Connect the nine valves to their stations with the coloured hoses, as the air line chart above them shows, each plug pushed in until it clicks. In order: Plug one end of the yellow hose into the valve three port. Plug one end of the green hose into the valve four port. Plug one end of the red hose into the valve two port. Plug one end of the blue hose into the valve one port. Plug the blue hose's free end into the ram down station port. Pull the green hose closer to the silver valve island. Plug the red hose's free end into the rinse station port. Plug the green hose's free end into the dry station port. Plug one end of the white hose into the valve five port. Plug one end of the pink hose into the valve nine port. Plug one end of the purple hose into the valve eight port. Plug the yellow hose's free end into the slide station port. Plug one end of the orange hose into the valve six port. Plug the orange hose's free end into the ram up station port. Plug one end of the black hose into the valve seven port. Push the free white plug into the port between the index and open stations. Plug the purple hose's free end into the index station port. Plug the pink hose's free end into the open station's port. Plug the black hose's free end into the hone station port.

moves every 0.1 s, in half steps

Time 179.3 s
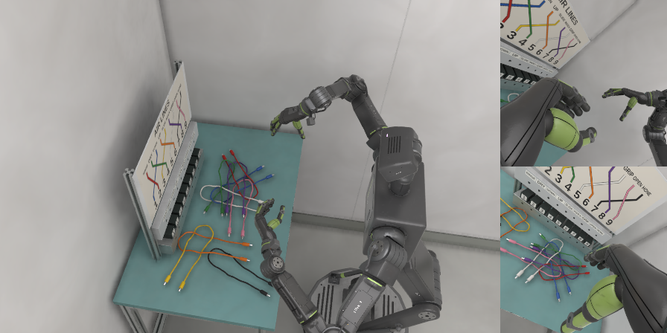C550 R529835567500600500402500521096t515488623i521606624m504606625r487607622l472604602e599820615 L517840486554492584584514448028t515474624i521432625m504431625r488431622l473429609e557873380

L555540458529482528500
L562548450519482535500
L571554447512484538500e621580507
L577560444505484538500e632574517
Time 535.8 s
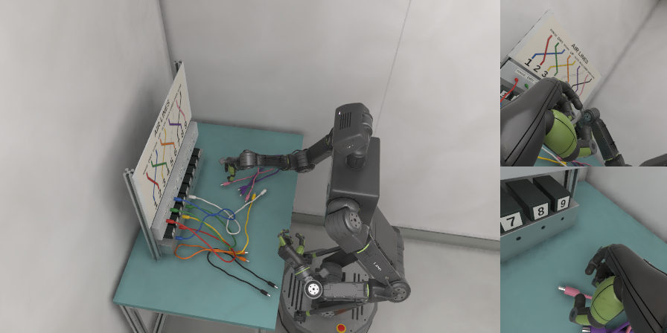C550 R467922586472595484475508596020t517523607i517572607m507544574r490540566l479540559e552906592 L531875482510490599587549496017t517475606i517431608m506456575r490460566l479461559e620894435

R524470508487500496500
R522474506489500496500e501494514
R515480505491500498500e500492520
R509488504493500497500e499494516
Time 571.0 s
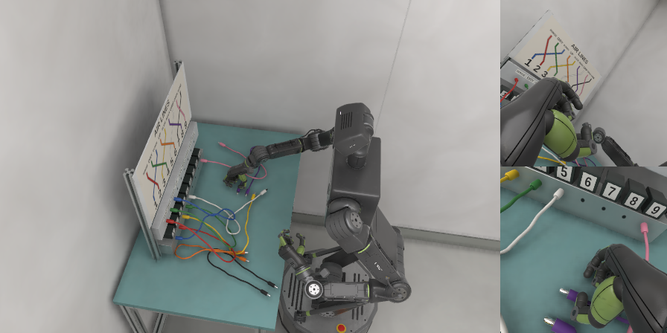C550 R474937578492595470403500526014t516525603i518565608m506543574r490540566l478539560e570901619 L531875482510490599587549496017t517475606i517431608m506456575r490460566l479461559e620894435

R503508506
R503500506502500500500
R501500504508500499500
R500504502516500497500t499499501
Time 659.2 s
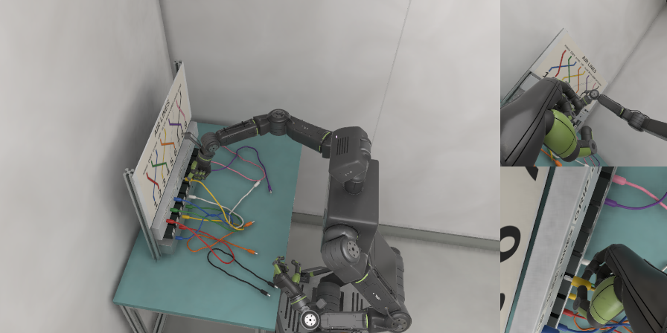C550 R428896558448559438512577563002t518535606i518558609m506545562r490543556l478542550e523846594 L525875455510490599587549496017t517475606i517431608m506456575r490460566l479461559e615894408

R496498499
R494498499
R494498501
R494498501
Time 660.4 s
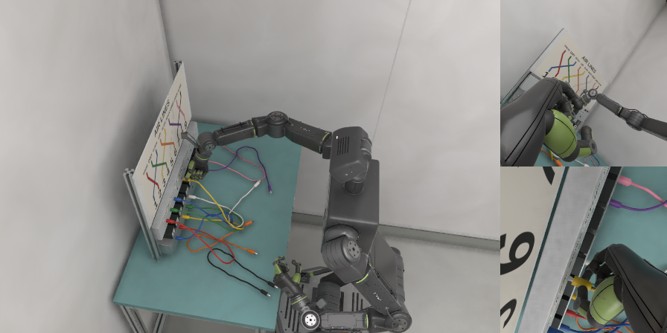C550 R425897558449558437511577562001t518535606i518558609m506545562r490543556l478542550e521846591 L526875455510490599587549496017t517475606i517431608m506456575r490460566l479461559e615894408

R486494503486496503500
R484494503480498504500
R485490505481500506500t503525482i507473478
R487488505494500503500
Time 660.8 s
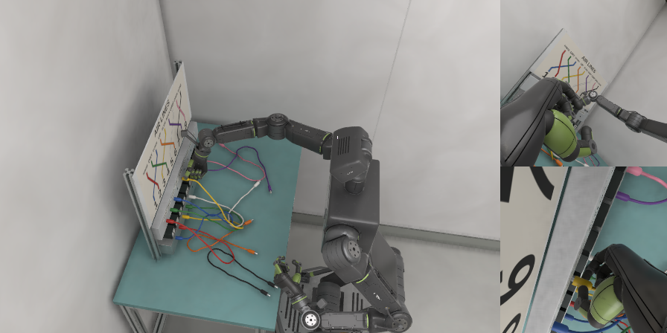C550 R424896559449550430510584553001t517536606i518558609m506545562r490543556l478542550e521849591 L526875455510490599587549496017t517475606i517431608m506456575r490460566l479461559e615894408

R484486501510500500500
R484488499524500498500
R484492499534500498500e480468471
R484494499538500497500e475468464
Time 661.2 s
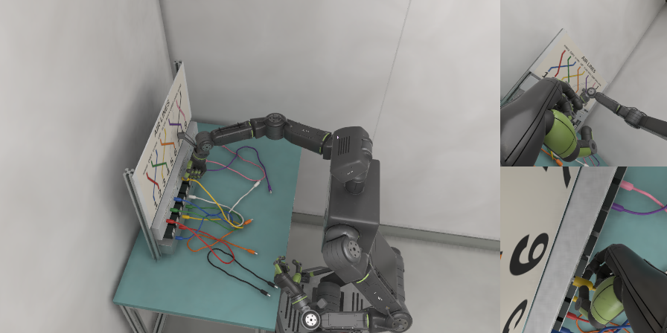C550 R423896559451564441512573568001t516536606i518559609m506545562r490543556l478542550e518845588 L526875455510490599587549496017t517475606i517431608m506456575r490460566l479461559e615894408

R482496501536500497500e477476462
R484494501530498497500e477480462
R486488501520498498500t505525482i507473479
R484484503500500502500
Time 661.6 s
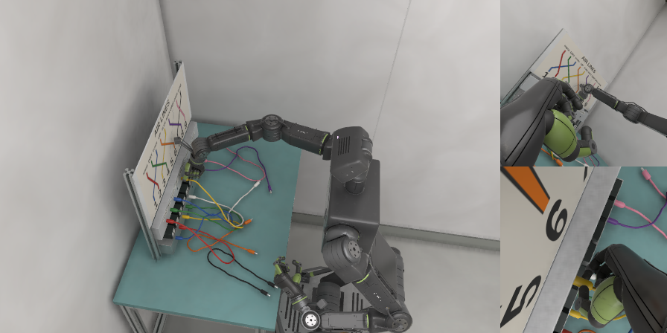C550 R422896559453574452514559579001t516536606i518559609m506545562r490543556l478542550e515841582 L526875454510490599587549496017t517475606i517431608m506456575r490460566l479461559e615894408

R482482503483500505500
R482484503471500507500
R482488503465500509500
R482490503463500511500
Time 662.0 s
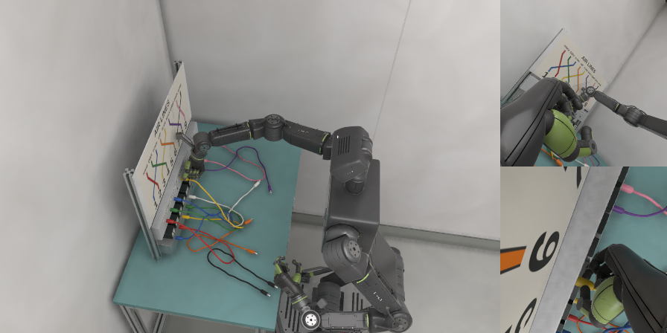C550 R422896559451561438512575564000t514537605i518560609m506545562r490543556l478542550e517844585 L526875455510490599587549496017t517475606i517431608m506456575r490460566l479461559e615894408

R480492504465500510500
R480488504475498509500
R478484504
R478482502505500503500
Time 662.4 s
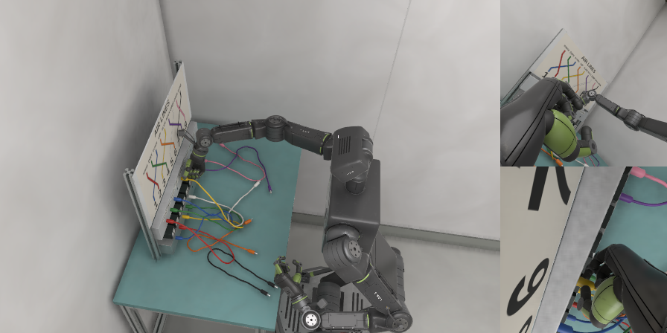C550 R421896559450551430510584554000t513537605i518560609m506545562r490543556l478542550e519848588 L526875455510490599587549496017t517475606i517431608m506456575r490460566l479461559e615894408

R480482502516500501500
R488486500518500501500
R496492501515502503500
R502498502509502504500
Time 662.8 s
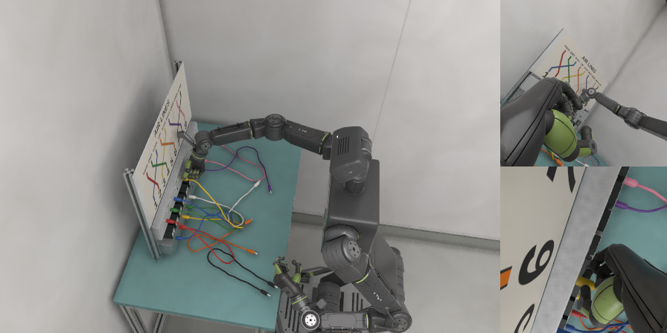C550 R421896559449558437512577562000t514538605i518560609m506545562r490543556l478542550e518846587 L526875455510490599587549496017t517475606i517431608m506456575r490460566l479461559e615894408

R506502501505502505500
R506502501
R506500501
R506500501500500500500
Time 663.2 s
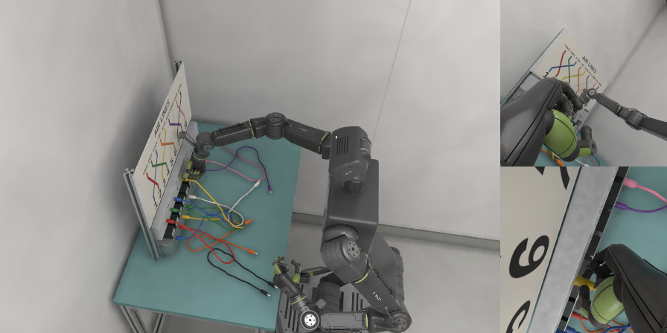C550 R422896559447558438510576564000t516537605i518560609m506545562r490543556l478542550e519846590 L525875455510490599587549496017t517475606i517431608m506456575r490460566l479461559e615894408

hold
hold
Rt504519488i505477486
Rt501507496i502491496
Rt500499500i500501500
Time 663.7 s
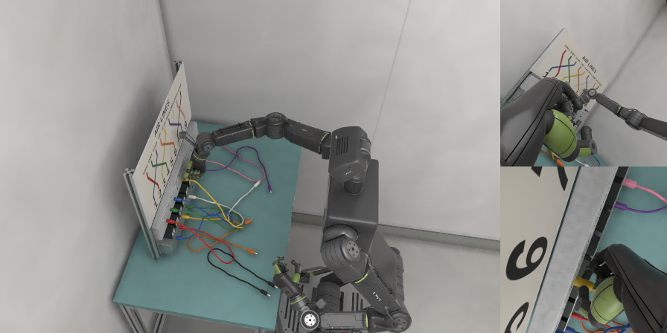C550 R422896559447558438510577564002t516535606i518559610m506545562r490543556l478542550e520846590 L525875455510490599587549496017t517475606i517431608m506456575r490460566l479461559e615894408

Rt500498499i499504499
Rt500496500i499506499
Rt500489501i499511498m500499505r500498504l500498504
Rt500488502i499508499m500498507l500499503
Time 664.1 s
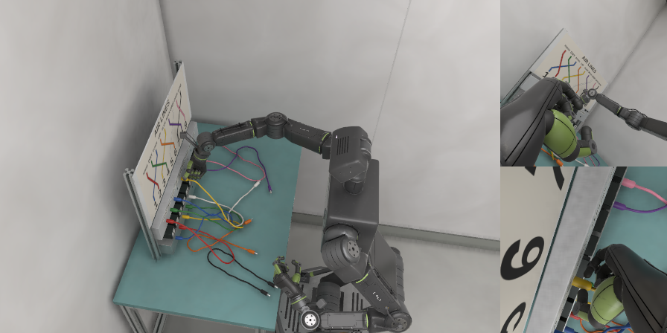C550 R423896559447558438510576564014t516528606i517568608m506544565r490542558l478541552e520846590 L525875455510490599587549496017t517475606i517431608m506456575r490460566l479461559e615894408

Rt501493501i500504499m500498508r500498507l501498506
Rt501499500m500500506r500500504l501500502
Rt501502499i500499500m500500505r500500504l501498503
Rr500500502l501499503
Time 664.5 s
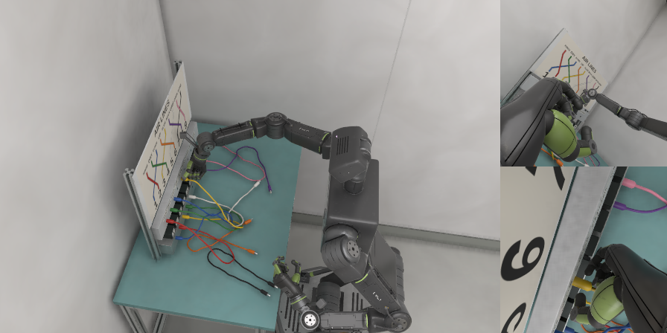C550 R422896559447558438510577564017t517524607i517570608m506543573r490541563l479539556e520846590 L525875455510490599587549496017t517475606i517431608m506456575r490460566l479461559e615894408

Rm500500502r500500502
R502496502r500500502
R508488509500494500500l500500501e506488509
R517480517500486500500r500499501
R534476520502478498500
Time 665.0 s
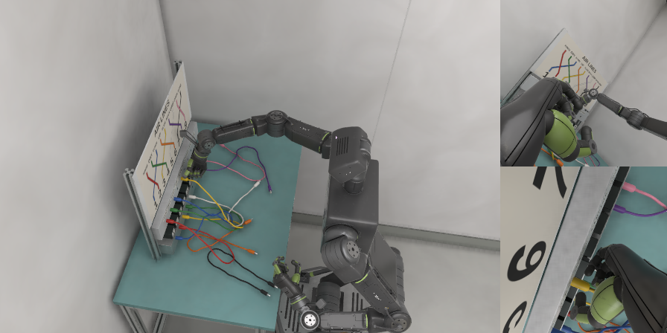C550 R423895560449558437508577564016t517525606i517569608m506543574r490541565l479539559e521845592 L525875455510490599587549496017t517475606i517431608m506456575r490460566l479461559e615894408

R548474516502472498500
R561474509502464500500
R569476501502456500500
R579476498504448497500
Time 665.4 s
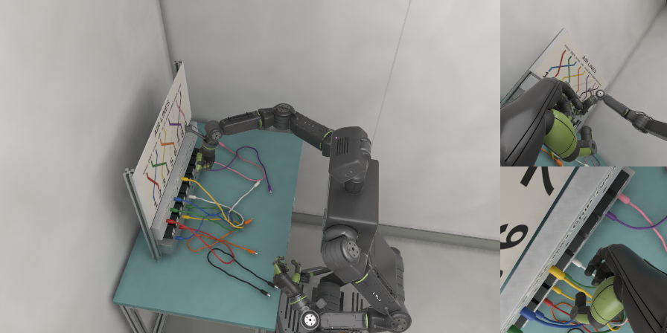C550 R437890563469560426491575565016t517525606i517569608m506543574r490540566l479539559e529843601 L525875455510490599587549496017t517475606i517431608m506456575r490460566l479461559e615894407

R584478493503444495500
R585480488501440496500e532492529
R587484484499438496500e527492524
R585486474497436496500
